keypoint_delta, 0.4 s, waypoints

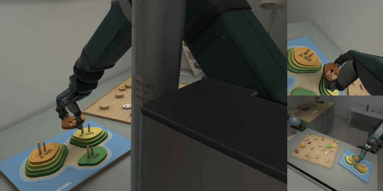R -217 405 695, 7 99 11, -79 -1 62, 56, tips 16 11 124, 22 82 125, 4 82 125. Base. Camera 541, 1 40 91, 100 -3 0

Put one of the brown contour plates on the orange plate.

R500500501490500508512501491t502524496i499485498m500492498 B479500495
